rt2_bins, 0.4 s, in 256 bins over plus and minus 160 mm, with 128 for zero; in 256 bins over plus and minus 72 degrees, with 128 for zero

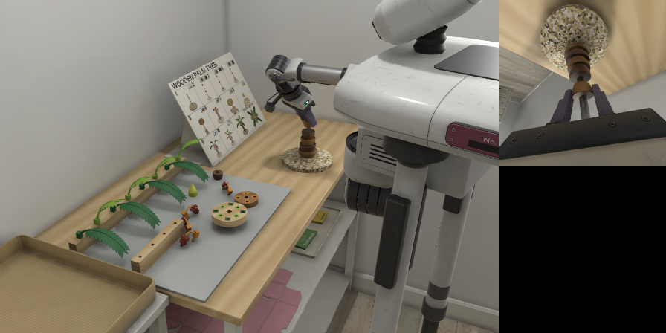R 681 -413 147, -15 -52 -84, 96 -29 1, 36. Base. Camera -159 865 774, 57 -67 -46, -76 -64 -1

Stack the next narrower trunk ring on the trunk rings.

0 128 128 117 128 128 129 136 128 128 128
